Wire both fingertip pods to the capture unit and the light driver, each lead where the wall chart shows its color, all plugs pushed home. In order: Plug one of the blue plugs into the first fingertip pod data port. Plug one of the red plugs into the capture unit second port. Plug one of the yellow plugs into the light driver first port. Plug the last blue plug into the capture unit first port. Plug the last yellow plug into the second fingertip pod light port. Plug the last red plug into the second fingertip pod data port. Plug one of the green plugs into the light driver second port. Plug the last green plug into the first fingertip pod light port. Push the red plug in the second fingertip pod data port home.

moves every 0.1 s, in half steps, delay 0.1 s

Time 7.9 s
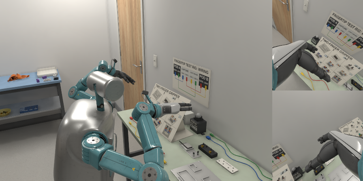C520 R544618507544535583590485458096t515488623i521606624m504606625e508647418 L484627638573552456470467410096t515512623i521394624m504394625e387644634

hold
R500494500 L500496500
R497484500e494486499 L497486500e496484501
R496470501e487472497 L496472501e491468502
R494456499e483460498 L494458499e490454503
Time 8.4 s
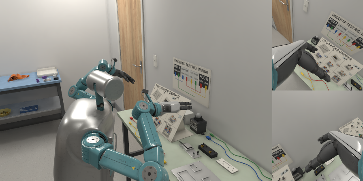C520 R544615507544535583590485458096t515488623i521606624m504606625e507644418 L484623638573552456470468410096t515512623i521394624m504394625e386640634

R497450500499500498500e484454500 L497450500e492446506
R500448500e486454501 L500448500e494446508
R500452500e486456501 L500450500500500497500e494448508
R500456500e483458498 L500456500e492450506
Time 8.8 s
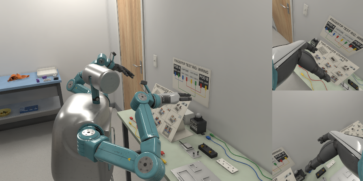C520 R543603507544535583590484459096t515488623i521606624m504606625e503634418 L483612638573552456469468410096t515512623i521394624m504394625e385628636

R500456500e485456497 L502458499500500500500e492448506
R502458499e486458499 L502458499e495448507
R502462499e487462500 L501458502e494452505
R502462499e487464500 L501462502e494454505
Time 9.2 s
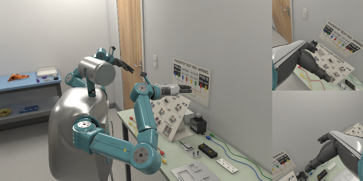C520 R543594507544535583590484459096t515488623i521606624m504606625e500624418 L484603638573552456469468410096t515512623i521394624m504394625e384617637

R500458500e487460500 L500460500e494450505
R501456502e487456500 L502456499e494446505
R503460500501500502500e487458500 L503458500e495444504
R503468500e487464497 L503466500e491450502
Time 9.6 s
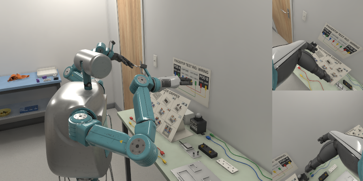C520 R543585507544535583590485459096t515488623i521606624m504606625e498615418 L484594638573552456469468410096t515512623i521394624m504394625e382606639

R503480500e489476499 L503478500e492460499
Le495478497
R503500500
L502500499
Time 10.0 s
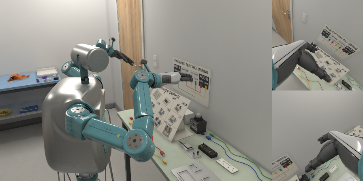C520 R544583507544535583590485458096t515488623i521606624m504606625e496613418 L484592638573552456469468410096t515512623i521394624m504394625e381601638

R500498500
hold
hold
B501503506
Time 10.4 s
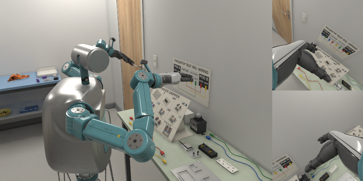C520 R544583507544535583590485458096t515488623i521606624m504606625e496613418 L484591638574552456469468410096t515512623i521394624m504394625e381601638

B503508518
B505513530
L499502506498500501500 B506518541
B507523551
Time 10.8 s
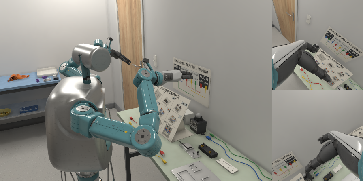C520 R546583523537535586593485466096t515488623i521606624m504606625e506613431 L476591648577552463477467408096t515512623i521394624m504394625e373601640

B508527559
B509530566
B510532571
B510533574
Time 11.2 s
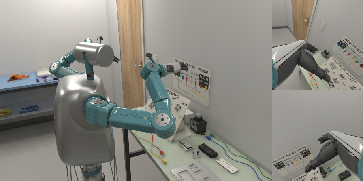C520 R546583562519535592598485486096t515488623i521606624m504606625e526613464 L452591671583552479496467406096t515512623i521394624m504394625e353601642

B510534574
B510533573
B509531569
B508528563
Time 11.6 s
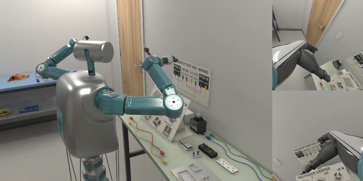C520 R537583606497535594599485508096t515488623i521606624m504606625e539613505 L420592690585552498518467407096t515512623i521394624m504394625e330601639

B508525556
B507521547
B506517537
B504511526
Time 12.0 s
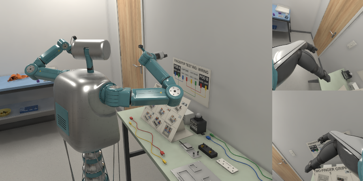C520 R525583633483535592596485523096t515488623i521606624m504606625e543613533 L397592698585552511531467411096t515512623i521394624m504394625e316601635

B502506513
hold
hold
hold
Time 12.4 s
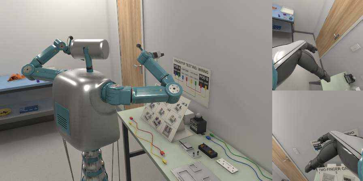C520 R523583636481535592596485525096t515488623i521606624m504606625e543613537 L394591699585552513533467412096t515512623i521394624m504394625e314601634

hold
hold
R508512501496498501500t500505501i500495501m500494500
R523528502488496502500t500511501i500489501m500489500
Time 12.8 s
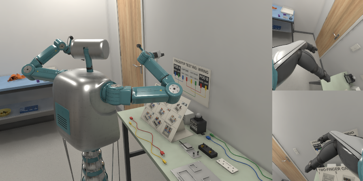C520 R524584636481536591596486526096t515489623i521604625m504605625e543613537 L394591699585552513533467412096t515512623i521394624m504394625e314601634

R539548504478494505500t500511501i500488501m500488500
R551566505472490507500t500513500i500488500m500488500
R559578506468488508500t500512500i500489500m500488500
R562584506465488508500t500512500i500489500m500488500
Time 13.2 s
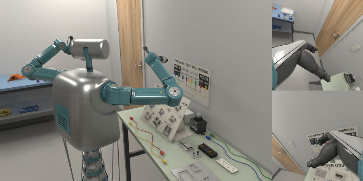C520 R534598637473551581594496534070t515504624i521589626m504590625e543615531 L394591699584552513533467412096t515512623i521394624m504394625e314601634

R563584508464488506500t500513500i500489500m500488500
R563584508464490506500t500501500i500498500m500496500
R563584508464490506500t500508500i500496500m500498500
R562584509467488507500t500499500m500498500
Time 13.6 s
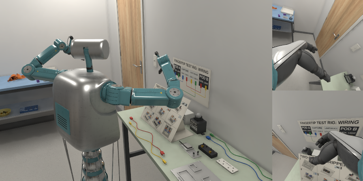C520 R547617637463569562590512541053t515513625i521581626m504581625e543617533 L394591699584552513533467412096t515512623i521394624m504394625e314601634

R559584509468488505500t500503500i500495500m500495500
R550582508471492506500t500503500i500496500m500495500
R536568506478494502500t501512498i500492499m500497499
R523552502487496500500t500501500i500498500m500498500
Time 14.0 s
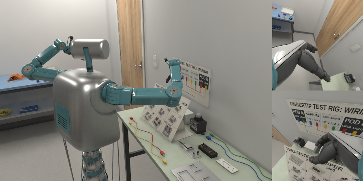C520 R557634638455578544586525544042t515518624i521575625m504576625e542618540 L394591699584552513533467412096t515512623i521394624m504394625e314601634

R510532500t500503500i500497500m500498500
R503514500t499497500i500502500m500500501
R500504500500502500500t500499500i500502500
R500502500i500502500m500501500
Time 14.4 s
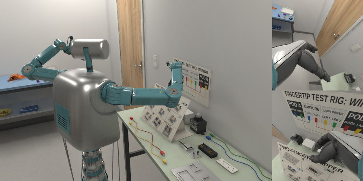C520 R559639638455579542586526544040t515519624i521574625m504575626e542619540 L394591699584552513533467412096t515512623i521394624m504394625e314601634

hold
hold
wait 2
R498510494
R494522489t500502500i500497500m500497500
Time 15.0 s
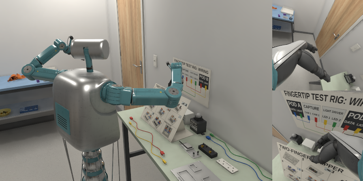C520 R559639638455579542586526544041t515519624i521575625m504575625e542620539 L394591699584552513533467412096t515512623i521394624m504394625e314601634

R489536483t500505500i500495500m500495500
R485544481i500495500m500495500
R482546481t500504500i500495500m500495500
R483540486t500503500i500496500m500496500
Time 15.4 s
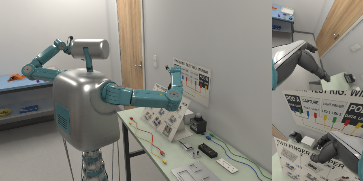C520 R556647635455579542586526544032t515523624i521570625m504571625e542624534 L394591699584552513533467412096t515512623i521394624m504394625e314601634

R485530491t500503500m500497500
R491518495t500502500i500498500
R495510497t500508499i500494499m500497499
Rt499500500i500499500m500499500
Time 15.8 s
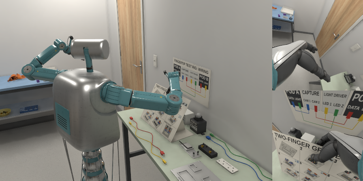C520 R553653633455579542586526543026t516526624i521567625m504567625e541627531 L394591699585552513533467412096t515512623i521394624m504394625e314601634

Rt500505499i500497499m500498499
Rt500500501i500499501m500498501
Rt500503500i500496500m500496500
Rt500502501m500496501
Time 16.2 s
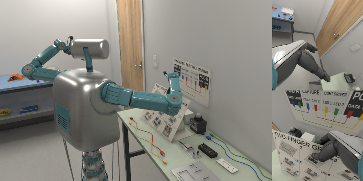C520 R553653633455579542586526544019t515530624i521563626m504564625e541627531 L394591699584552513533467412096t515512623i521394624m504394625e314601634

Rt500504500i500494500m500495500
Rt500504500m500495500
Rt500505500i500495500m500494500
Ri500494500m500495500
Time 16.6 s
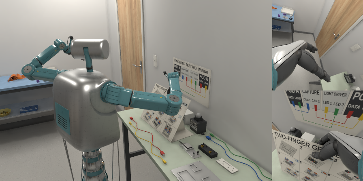C520 R553653633455579542586526544008t516534624i521557626m504558626e541627531 L394591699584552513533467412096t515512623i521394624m504394625e314601634

Rt500504500i500494500m500495500
Rt500504500i500495500m500494500
Rt500501499i500498499m500499499
Rt501512496i499491496m500497498
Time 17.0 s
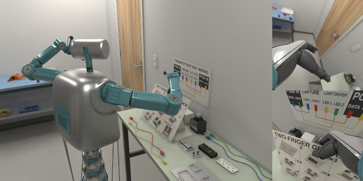C520 R553653633455579542586526544001t516537625i521553626m504552626e541626531 L394591699584552513533467412096t515512623i521394624m504394625e314601634

Rt502523490i498484492m500495496
Rt503530485i498479489m500492495
hold
Ri502479489m501492496
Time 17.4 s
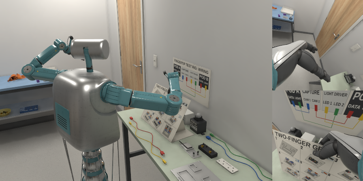C520 R553653633455579542586526544000t515540623i520552625m504551624e541627531 L394591699584552513533467412096t515512623i521394624m504394625e314601634

Rt503527487
hold
hold
R493496498
R486492493
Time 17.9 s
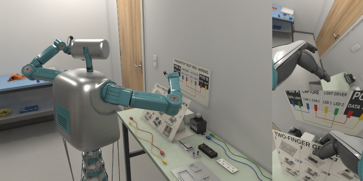C520 R553653633455579542586526543000t516540623i521552625m505551624e541626531 L394591699584552513533467412096t515512623i521394624m504394625e314601634

R477484488
R468478483
R463468481
R463460481
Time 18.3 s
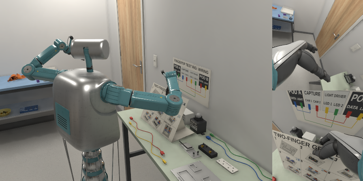C520 R547650630456579542586526543000t516540623i521552625m505551624e541625528 L394591699584552513533467412096t515512623i521394624m504394625e314601634

R470448486
R480438491i498481490
R491432495
R496434498
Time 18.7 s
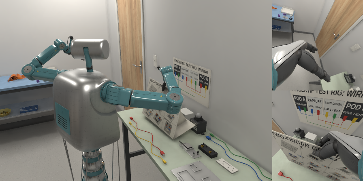C520 R542638627456579542586525543000t515539623i521551625m505552624e542620528 L394591699584552513533467412096t515512623i521394624m504394625e314601634

R499446498
R500464500
R500482500
hold
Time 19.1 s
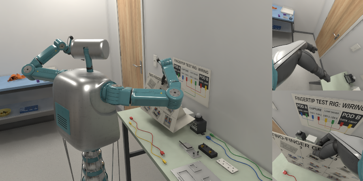C520 R542628627455579542586526543000t516539623i522551625m505552624e543616530 L394591699584552513533467412096t515512623i521394624m504394625e314601634

hold
Ri497482491m500490494
R500500497
R506500485498502501500
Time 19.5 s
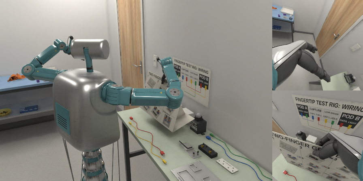C520 R542628627455579542586526544000t516539623i522551625m504552624e543616530 L394591699584552513533467412096t515512623i521394624m504394625e314601634

R512498467498504501500
R520498439500506500500
R526498419500508500500
R530498405500510500500
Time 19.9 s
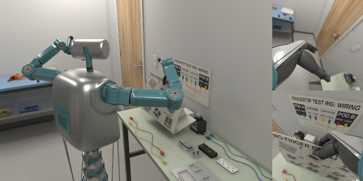C520 R545628618457579543588526540000t515539624i523550625m504552624e542616518 L394591699585552513533467412096t515512623i521394624m504394625e314601634

R534498400500512500500
R534498397500512500500
R534498397500510500500
R534498400498510501500
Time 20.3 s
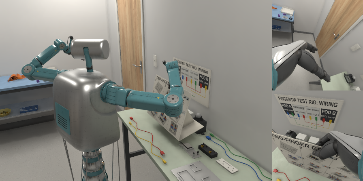C520 R552628596461579547591526532000t515539624i523550625m504552624e535613496 L394591699585552513533467412096t515512623i521394624m504394625e314601634

R534498400498510501500
R534498397500512500500
R534498397500512500500
R534498397498512501500
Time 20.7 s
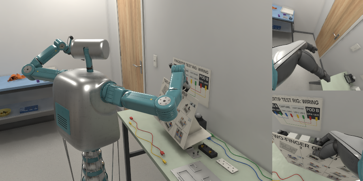C520 R559628574465579550593526525000t515539624i523550625m504552624e522606478 L394591699585552513533467412096t515512623i521394624m504394625e314601634

R535498398498512501500
R534498400500512500500e438470453
R531500399500512500500e445482462
R528500405499516498500t504528486e448482468
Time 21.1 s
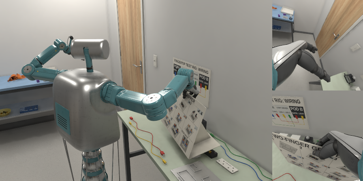C520 R567628552469579553595526516000t515539624i523550625m504552624e509600468 L394591699585552513533467412096t515512623i521394624m504394625e314601634

R523498414499520498500e453482474
R515500423498526501500
R510498430498530501500
R507498432498532501500
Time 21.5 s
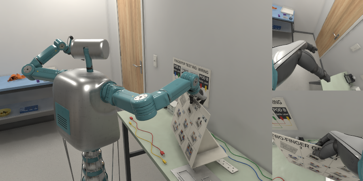C520 R571628534479579557597526500000t516539624i523550625m504552624e498596463 L394591699584552513533467412096t515512623i521394624m504394625e314601634

R506498435500532500500
R506498435500532500500
R506500435500532500500
R506500435500532500500
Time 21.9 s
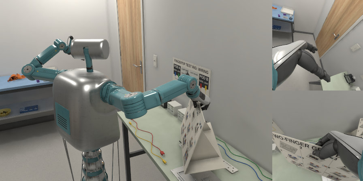C520 R573628520493579561594526477000t516539624i523550625m504552624e489592460 L394591699584552513533467412096t515512623i521394624m504394625e314601634

R506498435500532500500
R505498437499532498500
R502498439497532500500
R496496449500532500500
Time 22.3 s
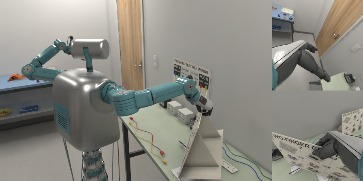C520 R575628506508579560586526455000t516539624i523550625m504552624e481589459 L394591699584552513533467412096t515512623i521394624m504394625e314601634

R490494459500532500500
R480494472500532500500
R472492482500532500500i496482491m501489494
R470492486500532500500e467480504
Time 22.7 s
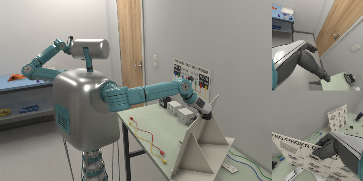C520 R573627498522579557572526436000t516539624i523550625m504552624e474583460 L394591699584552513533467412096t515512623i521394624m504394625e314600634

R470492486500530500500e470484504
R471492487500530500500e474494500
R470492489501532502500e480506498
R470494489501532502500e483514496
